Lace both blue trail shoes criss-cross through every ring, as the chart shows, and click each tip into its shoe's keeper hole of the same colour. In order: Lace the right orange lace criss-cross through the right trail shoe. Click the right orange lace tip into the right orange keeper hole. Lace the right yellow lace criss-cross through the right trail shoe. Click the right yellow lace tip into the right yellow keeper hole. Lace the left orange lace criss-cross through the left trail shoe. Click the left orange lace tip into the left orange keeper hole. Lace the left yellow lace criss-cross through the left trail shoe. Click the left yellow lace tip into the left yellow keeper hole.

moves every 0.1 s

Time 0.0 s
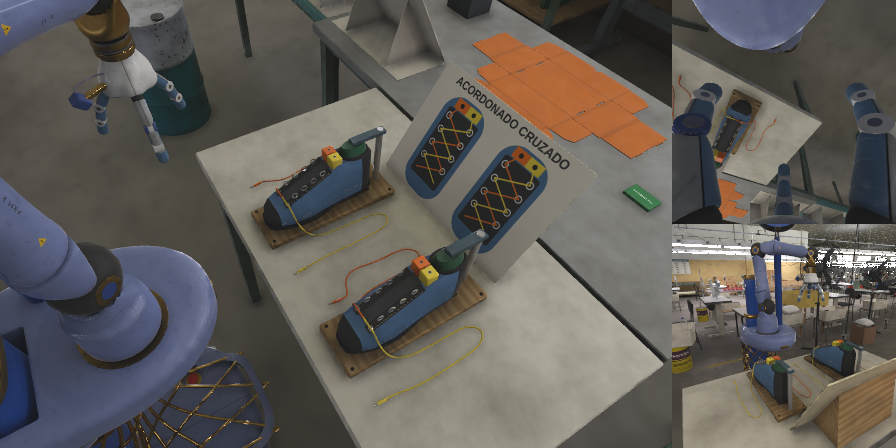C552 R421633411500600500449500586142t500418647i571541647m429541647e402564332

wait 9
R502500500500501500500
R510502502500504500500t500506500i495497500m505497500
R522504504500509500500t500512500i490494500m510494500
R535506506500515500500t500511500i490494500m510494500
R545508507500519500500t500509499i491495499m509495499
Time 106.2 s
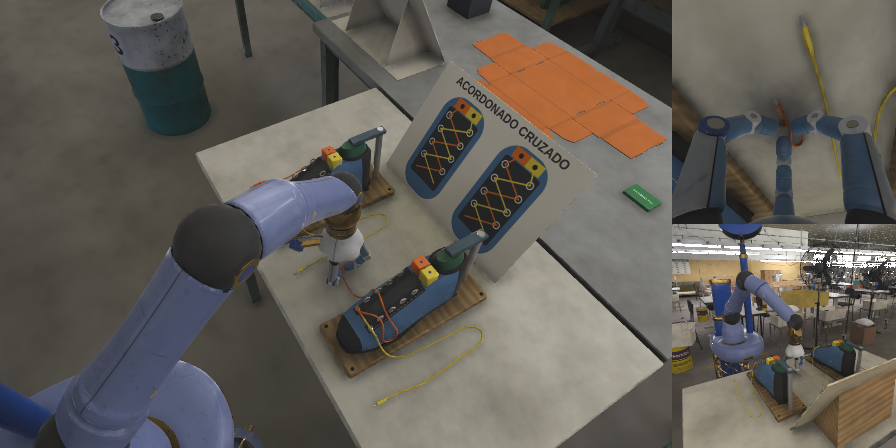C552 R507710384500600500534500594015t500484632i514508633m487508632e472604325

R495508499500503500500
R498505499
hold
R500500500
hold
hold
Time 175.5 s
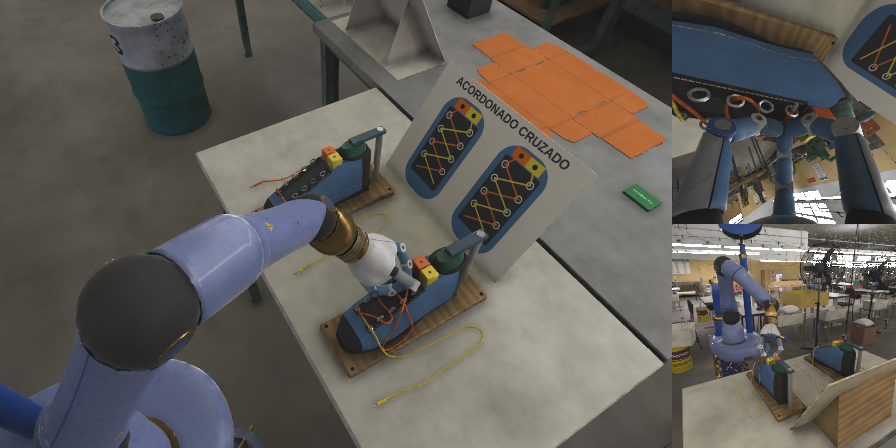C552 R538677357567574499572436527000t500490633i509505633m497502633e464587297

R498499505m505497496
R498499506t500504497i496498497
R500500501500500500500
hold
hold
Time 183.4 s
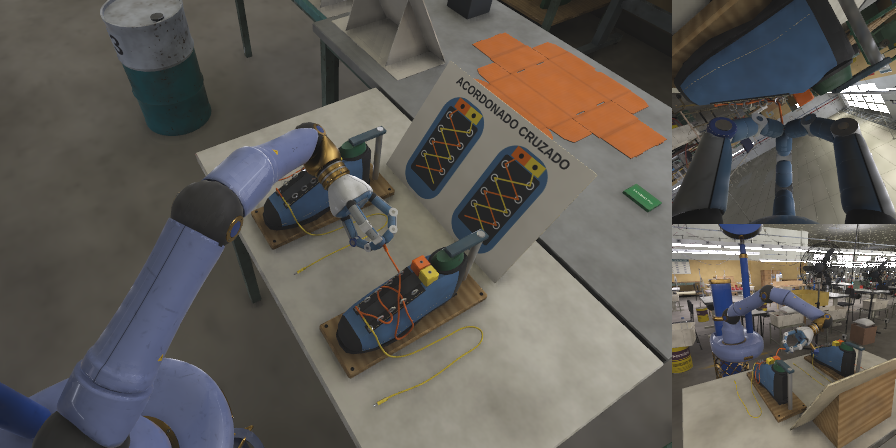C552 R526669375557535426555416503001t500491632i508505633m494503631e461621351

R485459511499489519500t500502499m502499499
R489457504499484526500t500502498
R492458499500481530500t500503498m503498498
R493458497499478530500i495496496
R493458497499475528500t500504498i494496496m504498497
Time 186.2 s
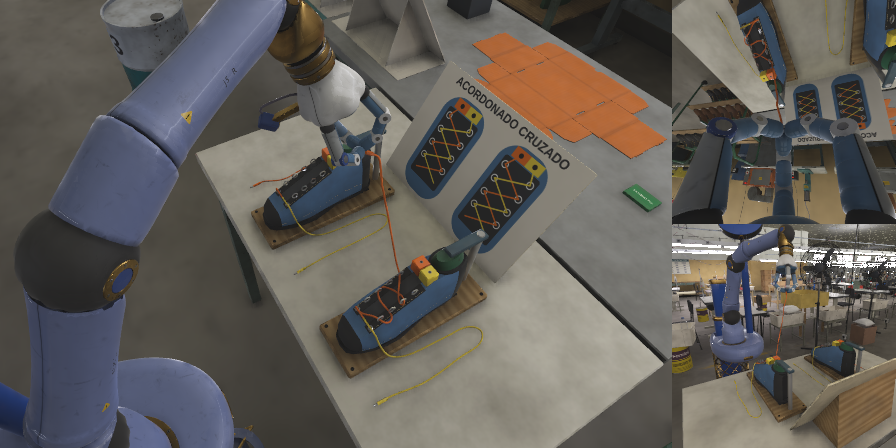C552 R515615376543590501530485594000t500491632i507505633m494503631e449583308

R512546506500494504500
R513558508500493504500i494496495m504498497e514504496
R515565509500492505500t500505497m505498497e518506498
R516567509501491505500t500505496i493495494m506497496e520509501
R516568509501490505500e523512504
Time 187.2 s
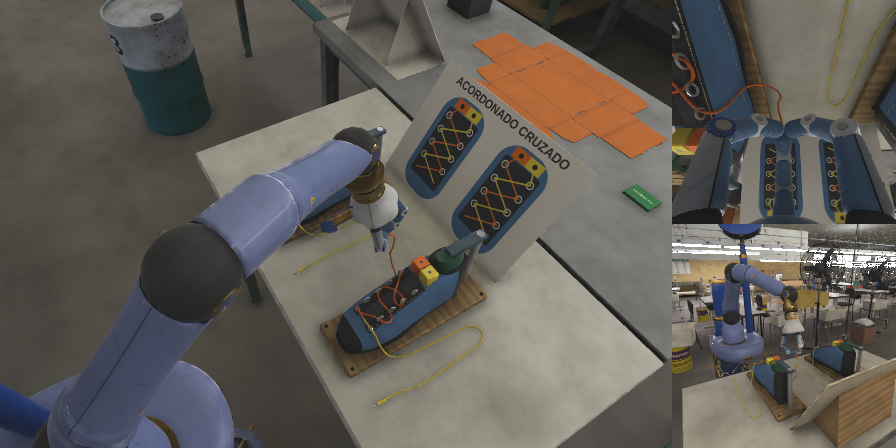C552 R528680385526596512504487599000t500491632i507505633m495503631e471596312

R487559500501496501500
R476553497501498500500
R472542495
R474530493
R477519491
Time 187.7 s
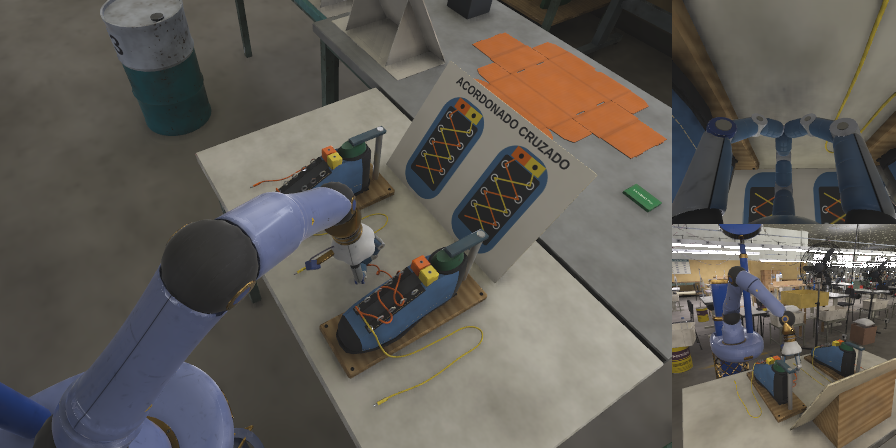C552 R518706384524596514500486599000t500491632i507505633m495503631e472598316

R479512489
R480509489
R482507490
R489504494
R496502497
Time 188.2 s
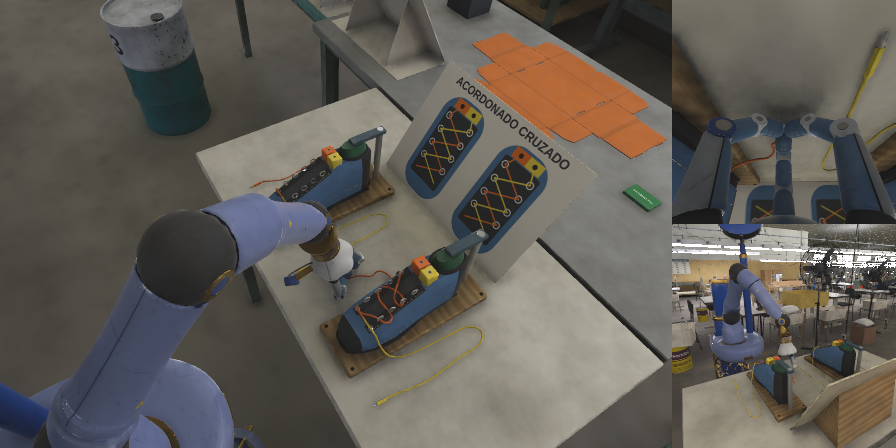C552 R509710379525596514500485599000t500491632i507505633m495503631e468595316

hold
hold
hold
Rt500504497i495497496m504498497
Rt500501499i498499499m501499499
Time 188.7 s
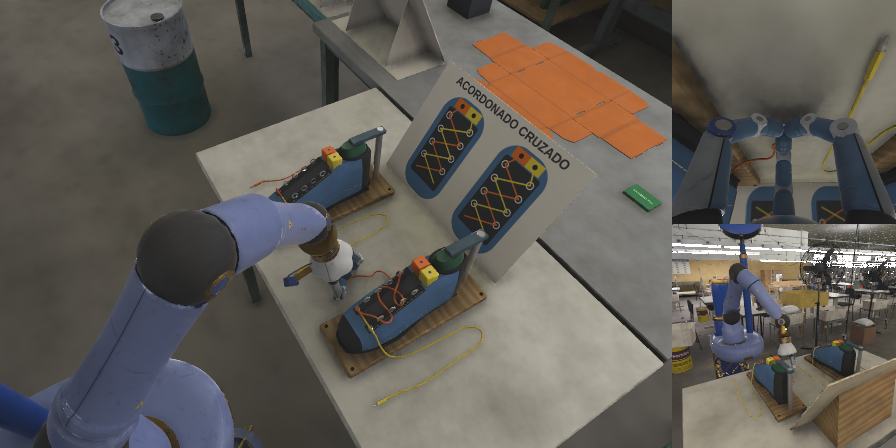C552 R509710379524596514500486599000t500490632i508505633m495503631e468595316

Rt500499500i501500500m499500500
Rt500498500i501501500m499501500
Rt500494500i506503500m494504501
Rt500495500m494504501
Rt500497500i504502500
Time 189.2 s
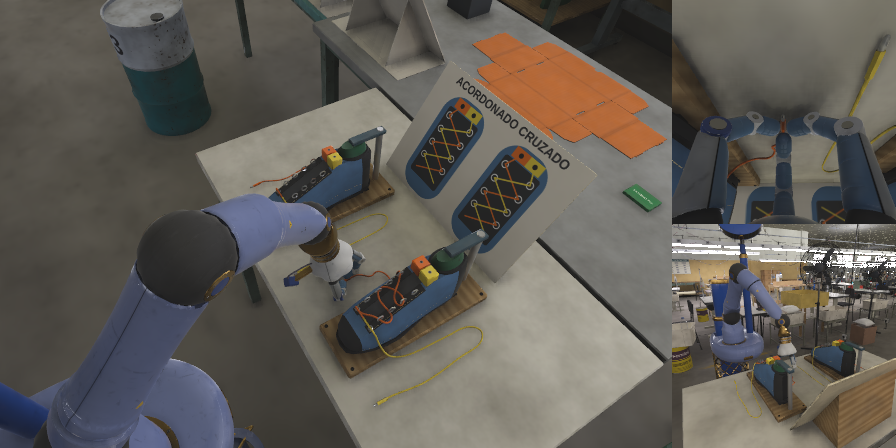C552 R509710379524596514500486599010t500485633i512507633m490505632e468595316

Rm497502501
R500498500
R500493501499499501500
R501489501498497502500
R503490503495490504500
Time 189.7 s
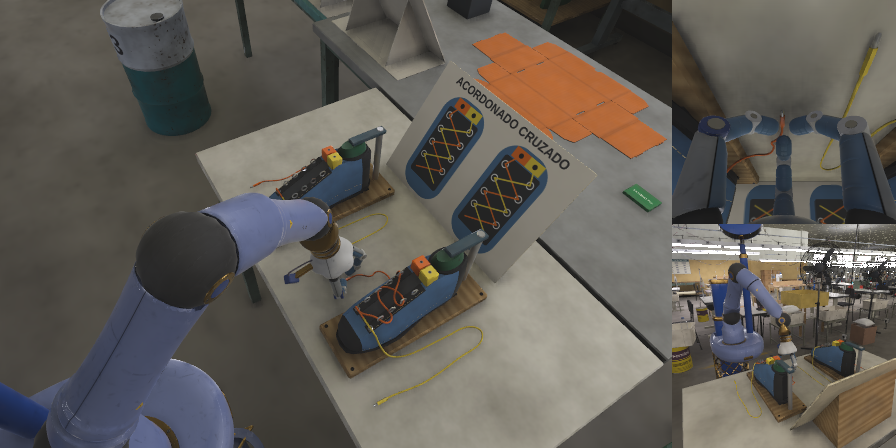C552 R509708379523596513498487599014t500485633i513508633m487507633e468595315

R505494505492483507500
R507499507490478509500
R508501507490475511500
R507502506492477511500
R506501505494482509500
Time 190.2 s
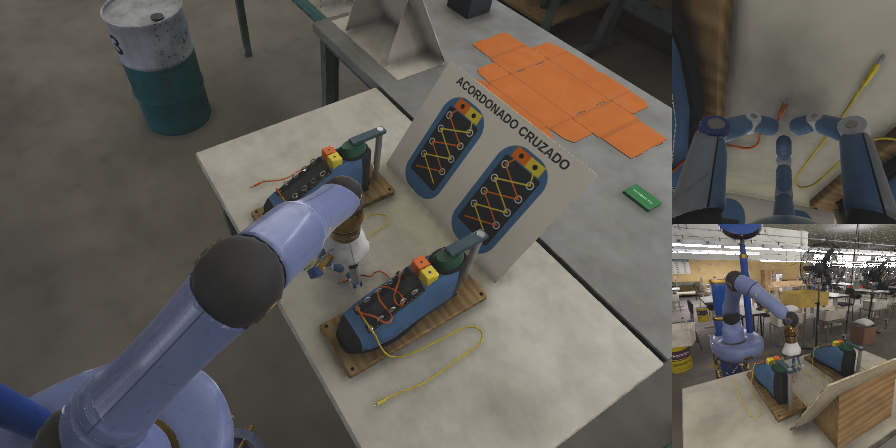C552 R511707382504600503463499593014t500485633i513508633m487507633e481605315

R503501503497490505500
hold
hold
hold
R500505498500501499500
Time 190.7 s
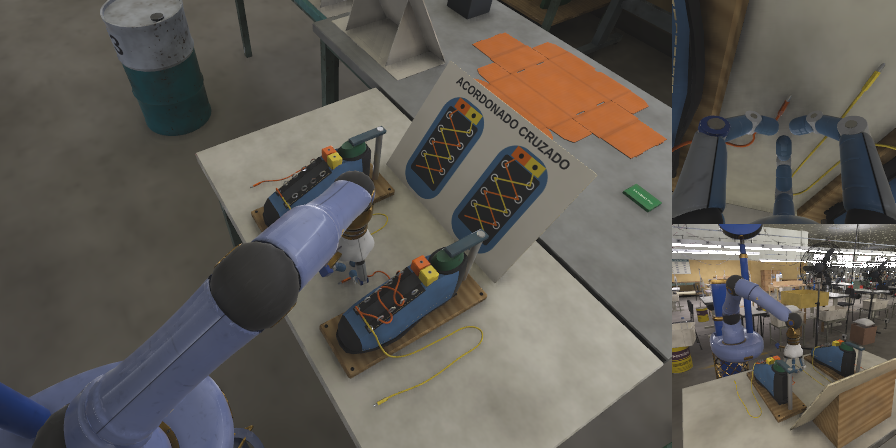C552 R512707383499600500455500589014t500485633i513508633m487507633e483608316

R500511496500502499500
R500513496500502500500e505505499
R500511498500502500500e505506500
R500506499
hold
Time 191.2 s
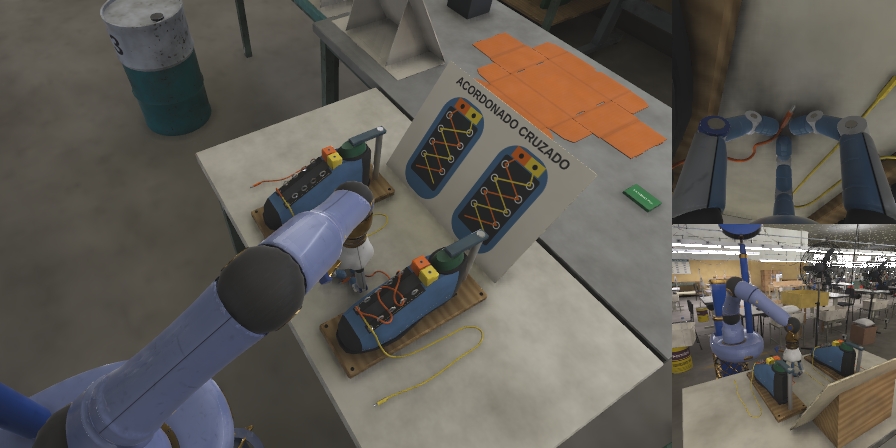C552 R512712381500600500457500590014t500485633i513508633m487507633e484610316

hold
hold
R500501500
R500502500
R500503500
R500503500
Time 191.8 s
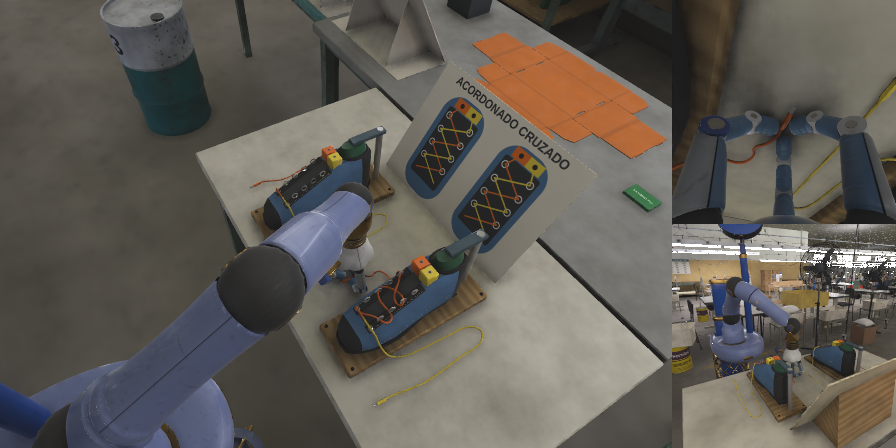C552 R512713381500600500457500590014t500485633i513508633m487507633e485610316

R500503500
R500500500
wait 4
Rm499501500
R500500499
hold
Rt500505500i496498500m504498500
hold
Rt500505500i496497500
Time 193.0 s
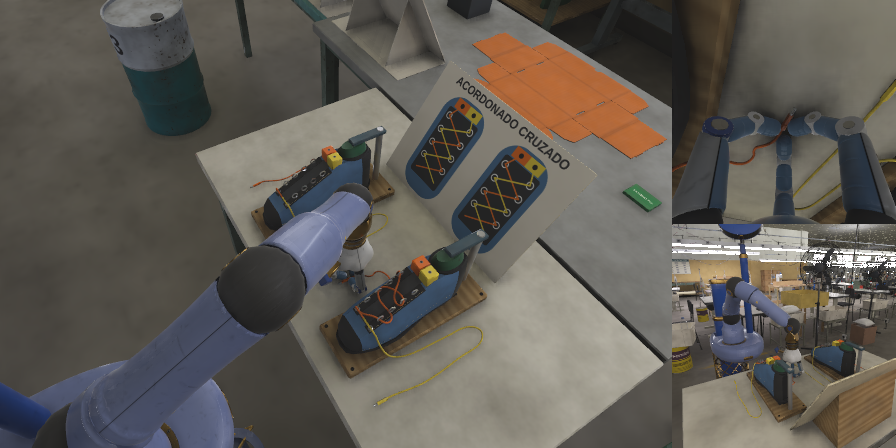C552 R512713381500600500457500590009t500488633i511506633m489507633e485610316

Rt500505500i496497500m504497500
Rt500499500i500499500m504497500
Rt500499500i501500500m505497500
Rm505497499
Rm505497500
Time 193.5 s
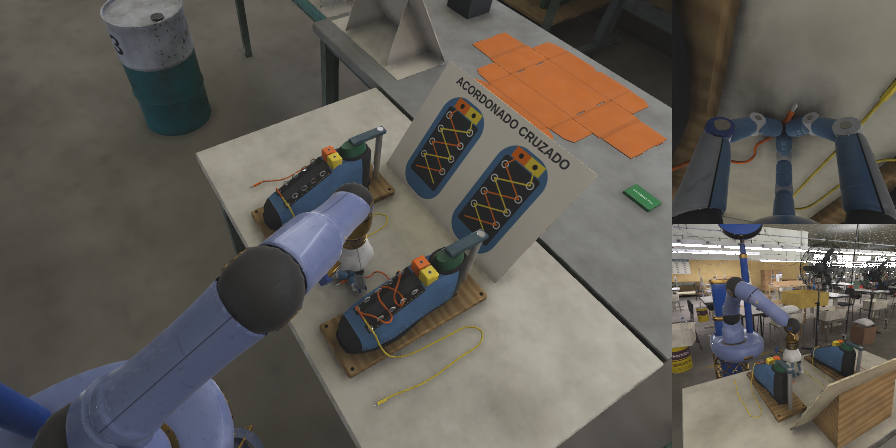C552 R512713381500600500457500590003t500489633i510506633m494503633e485610316

Rm505497500
Rm505497500
Rt500502499i497499499m502499498
Rt500505497i493497496m504498495
Rt500507496i491495494m507496493
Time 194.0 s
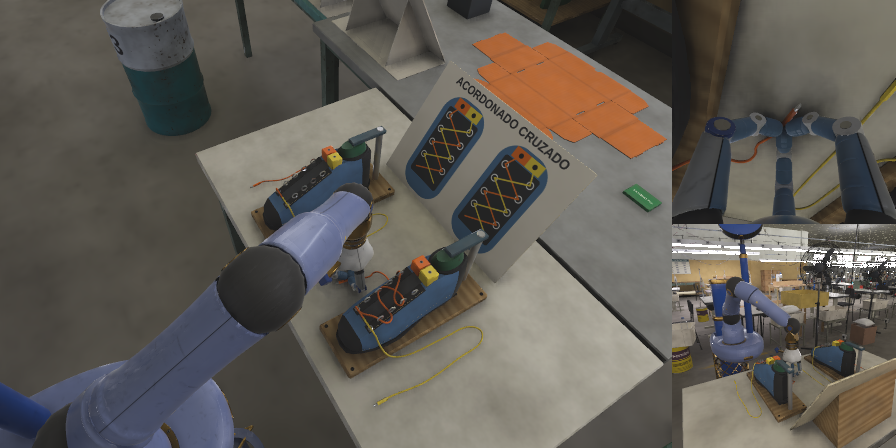C552 R512713381500600500457500590001t500490633i509505633m497502633e485610316

hold
hold
hold
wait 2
R499501500
hold
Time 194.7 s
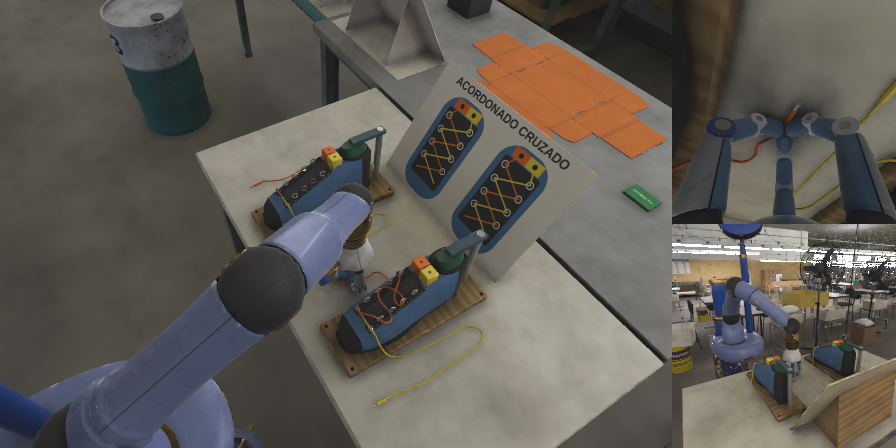C552 R512713381500600500457500590000t500490632i509505633m497502633e485610316

hold
R500495501
R500488501t500505497m506496495
R500480500i494496496
R500478499i495497497m505496496
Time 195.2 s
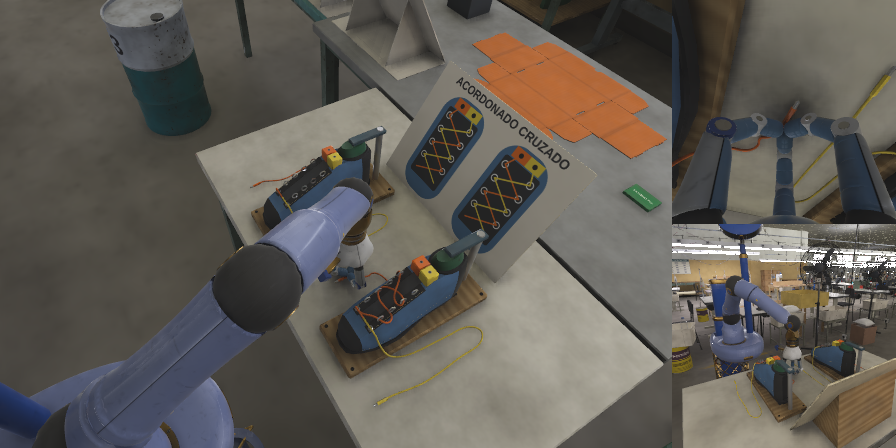C552 R512709381500600500457500590000t500490632i508505632m497503633e483608315

R500485500t500503498i496498497m504497496
Rt500502499i497499499m503498498
hold
hold
Ri497498498
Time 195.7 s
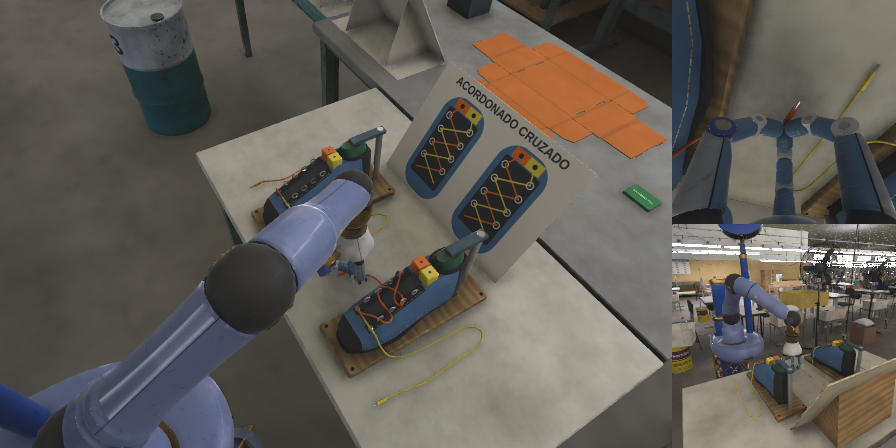C552 R512705381500600500457500590000t500490633i509505633m497503633e482607314

hold
hold
hold
hold
R500494500
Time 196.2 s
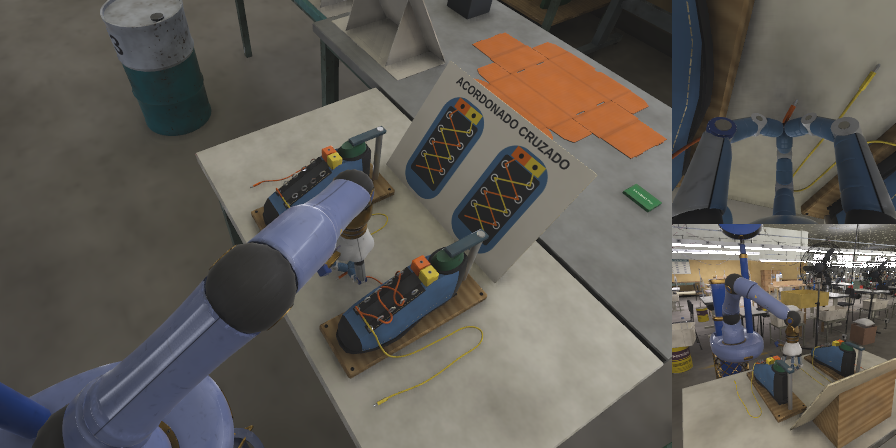C552 R512705381500600500457500590000t500490633i509505633m497502633e482607314

R501488500
R501482500499503497500
R502478501498506494500
R504469504497511490500
R506460505496515486500
